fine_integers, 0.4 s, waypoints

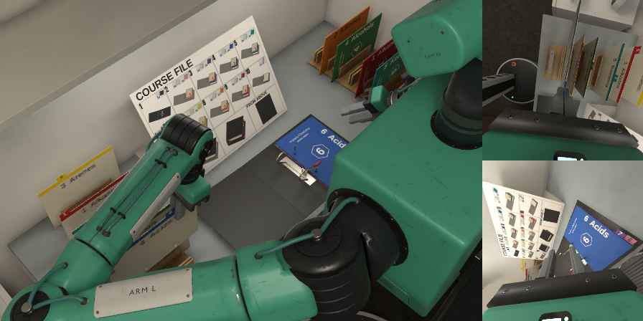R 389 -307 1016, 72 30 -62, -48 -43 -76, 28. L 426 231 1127, 5 18 -98, 100 -2 4, 0. Base. Camera -86 574 2086, 42 -43 -79, -72 -70 0
38868,-30658,101590,-20844,10887,-7222,2828,42631,23139,112732,-21693,-21248,-2409,48,0,0,0

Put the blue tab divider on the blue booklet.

36606,-28114,102277,-21831,6635,-10962,2828,41883,16045,118372,-23275,-19531,-2422,0,0,1,-2
